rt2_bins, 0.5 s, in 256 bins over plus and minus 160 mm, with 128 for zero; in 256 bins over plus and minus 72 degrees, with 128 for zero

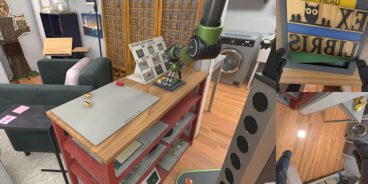R 412 -330 221, 59 -19 -78, 75 -24 62, 126, tips 0 -75 146, 12 74 147, -12 74 147. L 497 208 35, 0 0 -100, 69 -72 0, 126, tips 0 82 141, 12 -81 142, -12 -82 142. Base. Camera -530 543 527, 87 -7 -48, -8 -100 0

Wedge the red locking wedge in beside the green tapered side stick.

0 128 128 128 128 128 128 0 128 128 128 128 128 128 128 128 128 129 135 147 129 126 115 0 128 118 132 128 138 132 128 138 132 128 128 128
